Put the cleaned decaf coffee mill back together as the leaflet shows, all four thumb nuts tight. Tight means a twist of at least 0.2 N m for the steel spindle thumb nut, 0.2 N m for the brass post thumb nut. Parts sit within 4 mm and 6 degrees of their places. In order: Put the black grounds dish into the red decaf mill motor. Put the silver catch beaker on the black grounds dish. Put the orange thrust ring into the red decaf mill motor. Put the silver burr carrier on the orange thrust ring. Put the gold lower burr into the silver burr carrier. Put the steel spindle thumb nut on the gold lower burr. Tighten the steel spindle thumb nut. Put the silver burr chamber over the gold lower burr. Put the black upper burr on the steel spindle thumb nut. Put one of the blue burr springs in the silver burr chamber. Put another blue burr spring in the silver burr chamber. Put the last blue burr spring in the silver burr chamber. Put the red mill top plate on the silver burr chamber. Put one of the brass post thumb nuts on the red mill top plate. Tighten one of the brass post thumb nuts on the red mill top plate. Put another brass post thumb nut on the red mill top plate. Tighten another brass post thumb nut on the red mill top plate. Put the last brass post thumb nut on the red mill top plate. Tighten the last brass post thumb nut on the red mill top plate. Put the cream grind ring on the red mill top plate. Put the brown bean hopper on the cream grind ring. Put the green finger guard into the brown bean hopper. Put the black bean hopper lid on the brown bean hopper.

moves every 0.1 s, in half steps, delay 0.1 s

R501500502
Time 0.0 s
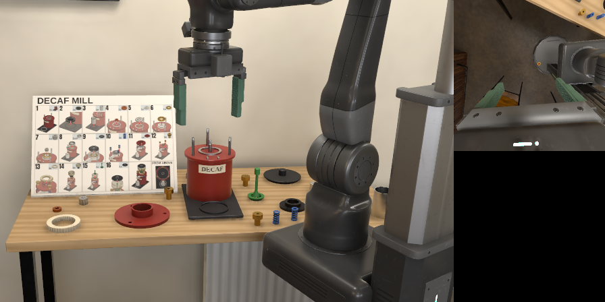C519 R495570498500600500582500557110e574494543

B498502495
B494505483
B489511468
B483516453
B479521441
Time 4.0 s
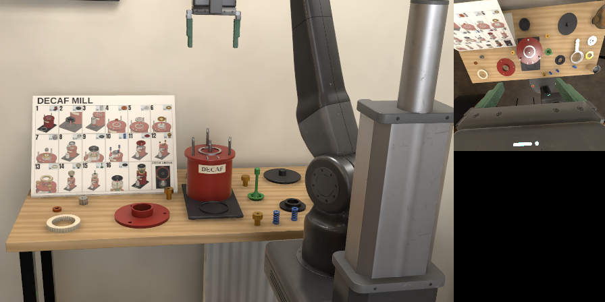C519 R493554622501600496599500516110e538502544

R508494539
R505496514
hold
R502498499
hold
R503502500500498500500
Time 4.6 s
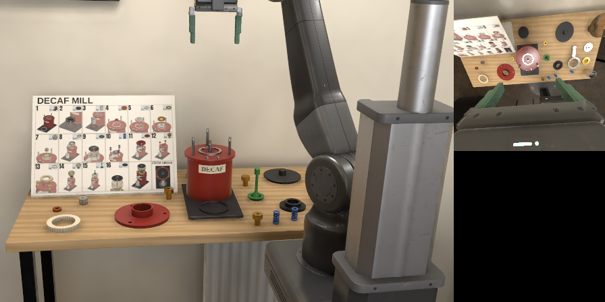C519 R494553633501600497599500516110e534507552

R500520510503486500500
R495542524507470503500
R490568537510454503500
R487584547511442505476
R486592552512434506500
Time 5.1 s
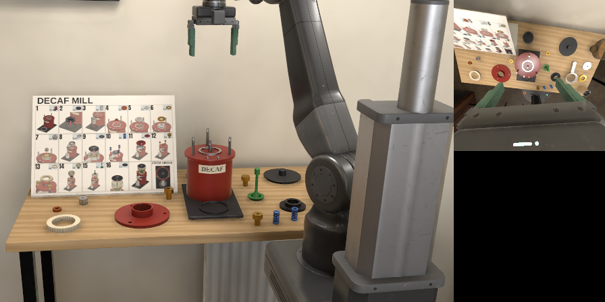C519 R492564640499600501591500542110e533508554

R486592552511434509500
R485592551510434510500
R485592551510434510500
R482590550509434513500
R483590549508434514500
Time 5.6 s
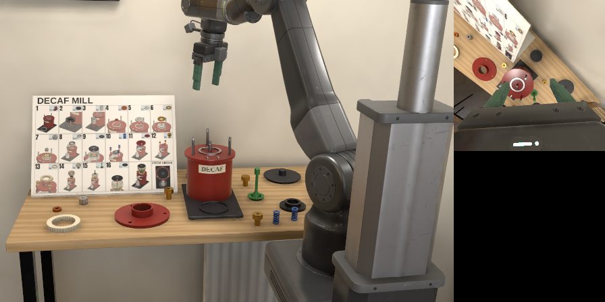C519 R487590654488599506549500587086e530514564

R483592549505436514500
R484592546502436513500
R485596541502442513500
R489598533503454510500
R494600519502470506500
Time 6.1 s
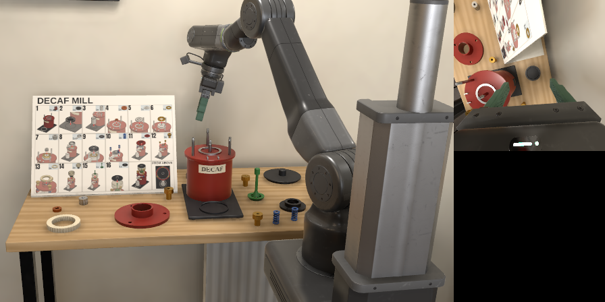C519 R483613666476597499498501600086e526529581

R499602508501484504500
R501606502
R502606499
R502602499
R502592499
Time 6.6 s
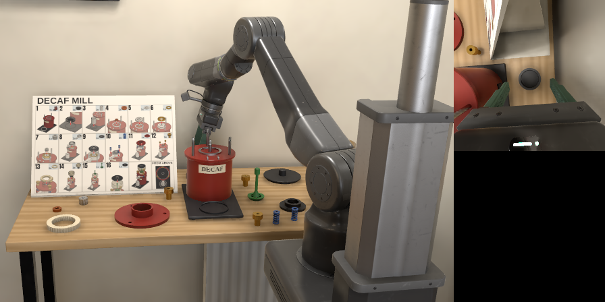C519 R482645669473596495483500599086e522543592

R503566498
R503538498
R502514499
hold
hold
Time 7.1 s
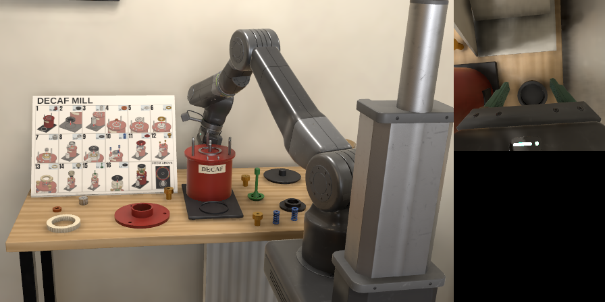C519 R482658669473596495483500599086e520551596

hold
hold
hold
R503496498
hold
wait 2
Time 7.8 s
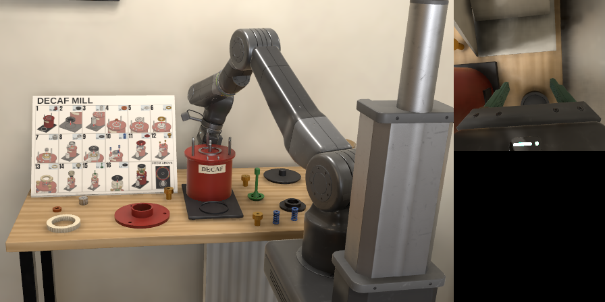C519 R482658669473596495483500599086e520550596

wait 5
R513494501500510497500
R525488507500524497500
R540486511499540496500
R549490514500550493500
R551498513500550493500
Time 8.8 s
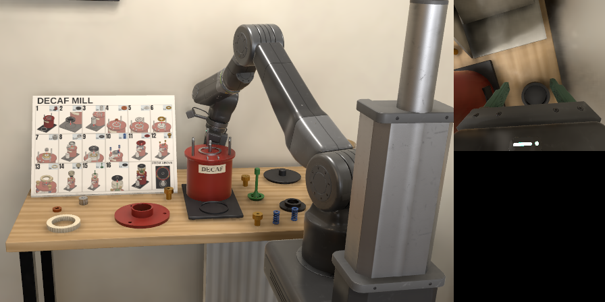C519 R488656671475597501505501600086e522548595

R544506510499544496500
R530508508499530496500
R518508504500516497500
hold
R503500498500502500500
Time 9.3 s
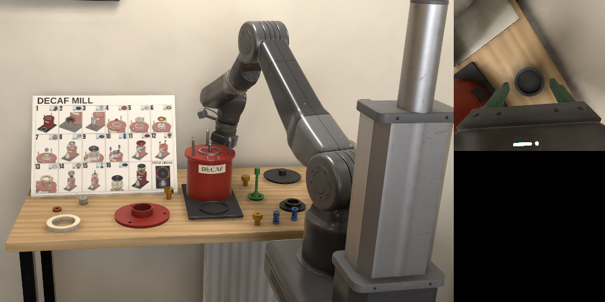C519 R497658673480598507534500594086e525546595

hold
hold
R500508500
R499516498
R500522497
R500522497500500500479
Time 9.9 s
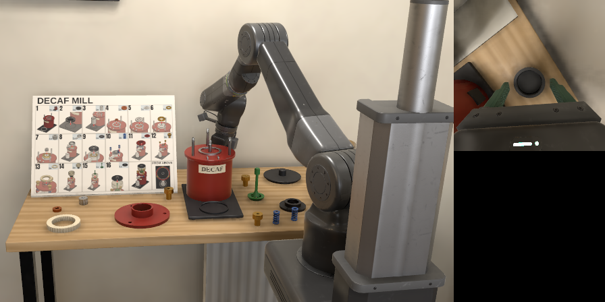C519 R496660673480598507534500594086e524547596

R502516499
R502506499
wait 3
R502500499500500500492
hold
hold
R500478497
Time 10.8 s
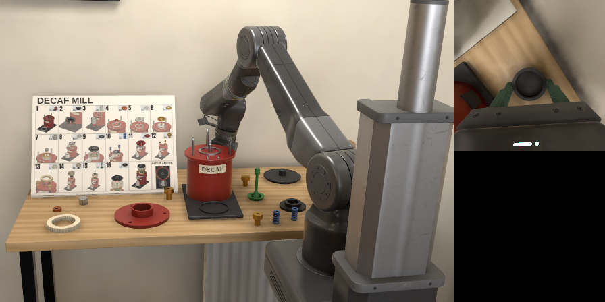C519 R496663673480598507534500594071e524549597

R501450494500502500500
R502420489500504500500
R502404482500506500500
R501396477500508500500
R501394474500510500500
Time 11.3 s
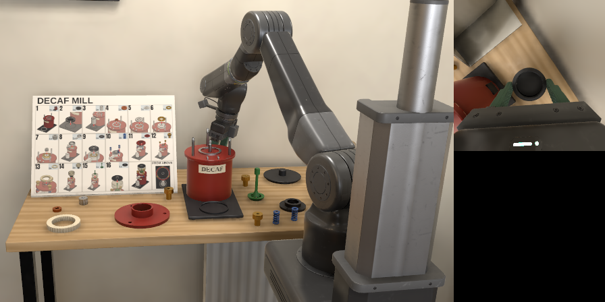C519 R496646671481598508538500593071e526539591

R503396473500510500500
R502398472500510500500
R501400467500510500500
R502404462500514500500
R502424444499522498500
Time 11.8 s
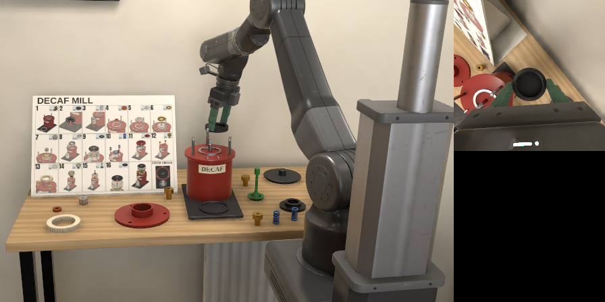C519 R497618663481598510547500588071e530523577

R502450424497528500500
R502474407500534500500
R504488399500538500500
R503496394500540500500
R503500394498540501500
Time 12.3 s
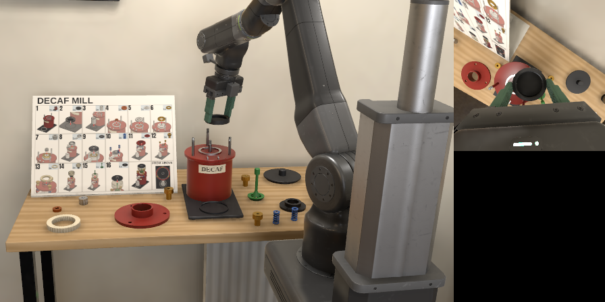C519 R497609640486598515571500570071e535509557

R506506395498540501500
R505510398500540500500
R503526402500538500500
R502546407500534500500
R503564419498530501500
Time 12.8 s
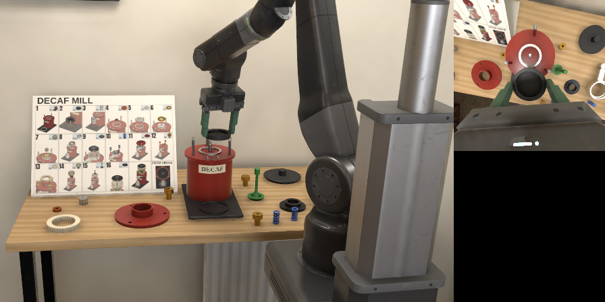C519 R498613613492598520592500540071e540500539

R505574428498526501500
R503584443500522500500
R502592459500516500500
R499596481498512501500
R498594501498508501500
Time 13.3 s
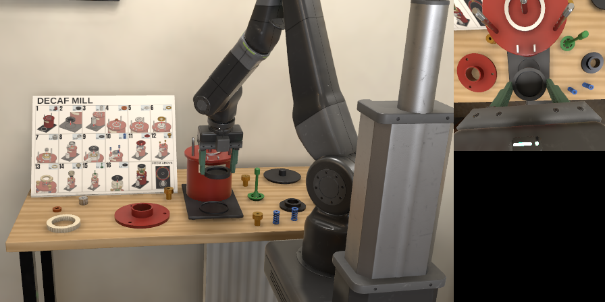C519 R499636598496598521598500520071e532503539

R496588522500504500500
R497578534
R497556527
R499532513
R501512502
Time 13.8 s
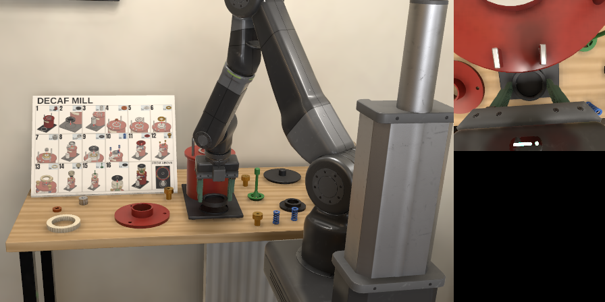C519 R497656603497598520599500517071e516515555

hold
hold
hold
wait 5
R502502499
R502506499
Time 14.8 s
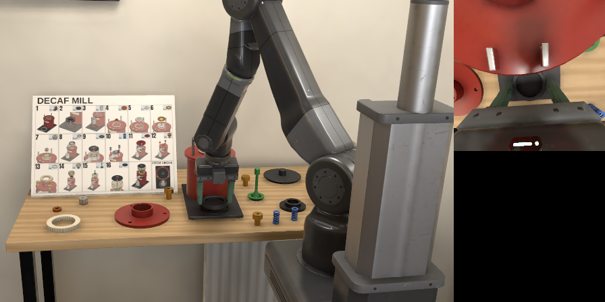C519 R497657603497598520599500517071e515516556

R500508497
R500508497
R502508499
R503508500
R502508499
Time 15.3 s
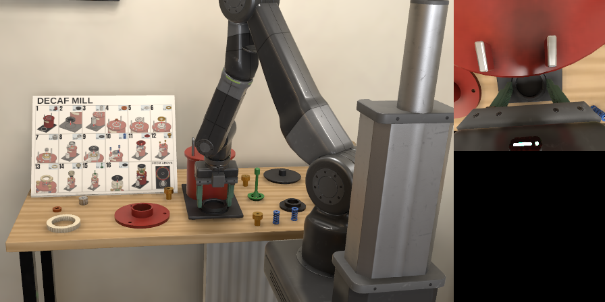C519 R497660603497598520599500517071e514518558

hold
R502498499
hold
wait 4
R502498499500500500510
R502498499500500500509
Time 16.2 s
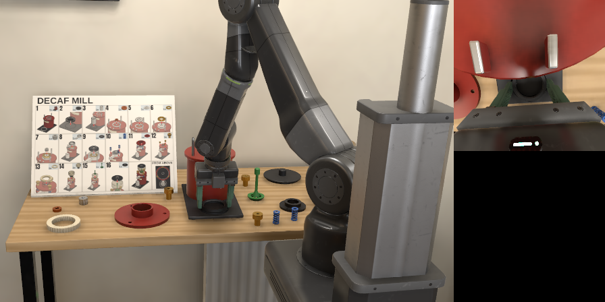C519 R497660603497598520599500517071e514518558

hold
hold
hold
hold
R503494493
R504482482
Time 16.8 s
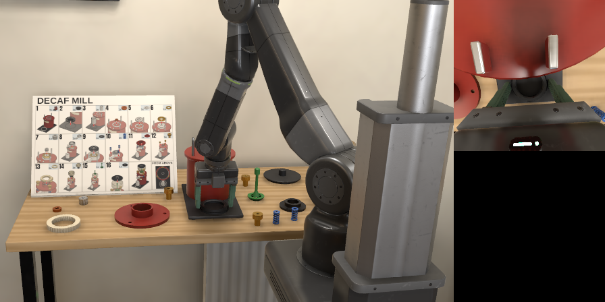C519 R497660603497598520599500517080e514518558

R509470471
R519458464
R535456467498500501500
R560464481497500500500
R584474496494500499488
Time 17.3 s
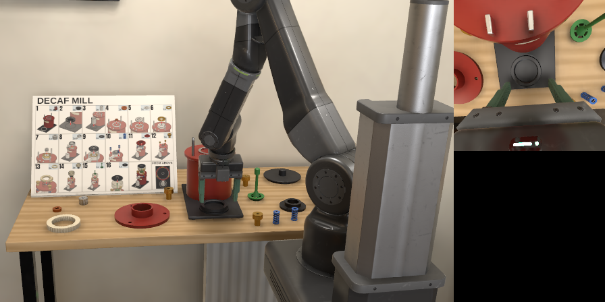C519 R501652597496598520598500517080e520511550

R596482507494500499500
R603484510494500499500
R603486510496500498500
R605486508496502498500
R606486510493502497500
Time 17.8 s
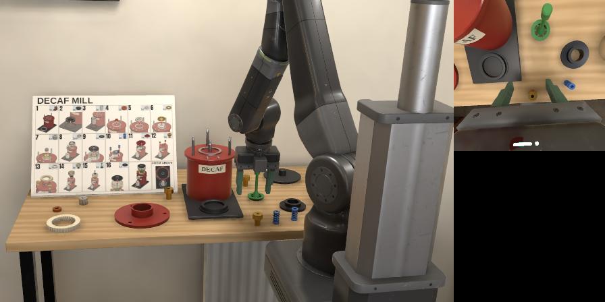C519 R523647598496599516598501517068e536505551

R604484511
R604486511496500498500
R604486511495500496500
R604486511495500496500
R606486510493500497500
